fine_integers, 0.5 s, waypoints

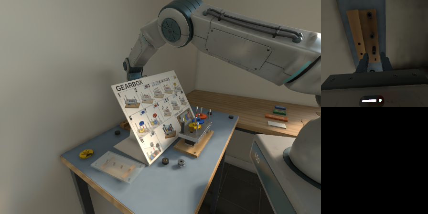R 640 -324 934, 0 0 -100, -94 34 0, 31. Base. Camera 345 320 1231, 24 -90 -37, -97 -25 -1
63971,-32381,93413,-17997,25750,48,3081,0,0,0

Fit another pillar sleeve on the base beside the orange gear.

64172,-32203,90630,-18002,25750,54,3081,0,1,0
